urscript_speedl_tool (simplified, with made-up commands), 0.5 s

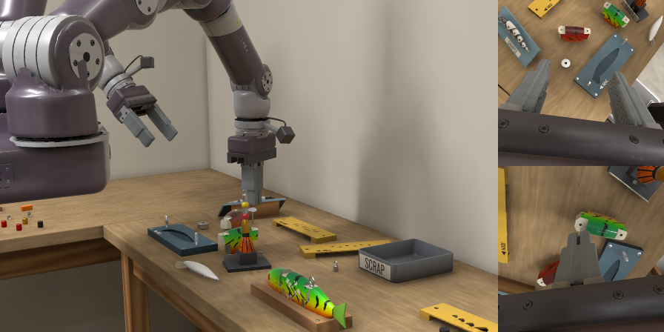R -3 344 1499, -2 100 1, -58 0 -82, 2. L -197 246 1680, 61 71 -35, -50 1 -86, 71. Base. Camera 446, -1 18 98, 100 3 0

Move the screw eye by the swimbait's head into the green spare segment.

right: speedl(in_tool([0.000, 0.000, 0.010, 0.00, 0.01, 0.00]), a=5)
right: rq_move(255)
left: speedl(in_tool([0.000, 0.000, 0.000, 0.00, 0.00, 0.00]), a=5)
left: rq_move(62)
set_base([0.000, 0.000, 0.000])
